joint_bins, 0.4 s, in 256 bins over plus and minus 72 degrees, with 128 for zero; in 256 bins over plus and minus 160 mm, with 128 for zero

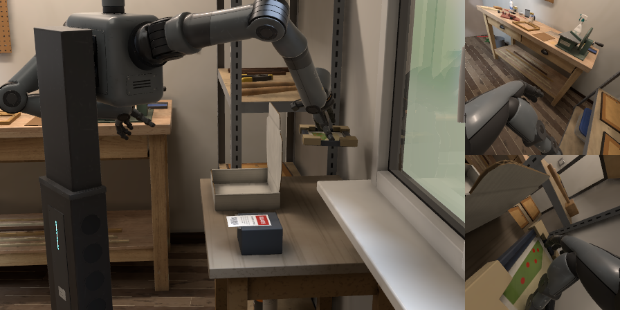R joints 90 87 -128 101 2 4 62, 603 -338 233, 32 -21 -92, 61 79 3, 96, tips 18 -26 114, 30 118 115, 6 126 112, -20 126 108. L joints -52 22 -31 141 -49 -76 157, 299 296 188, 74 -1 -68, 26 -92 30, 96, tips 17 13 122, 29 -106 123, 6 -107 125, -18 -107 121. Torso joints 809. Base. Camera -835 -1599 699, 61 74 -27, 77 -64 0

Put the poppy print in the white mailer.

128 128 128 128 128 128 128 255 128 127 128 128 128 128 128 128 128 128 128 128 128 128 128 128 128 128 128 255 128 128 128 128 128 128 128 128 128 128 128 128 128 105 130 107
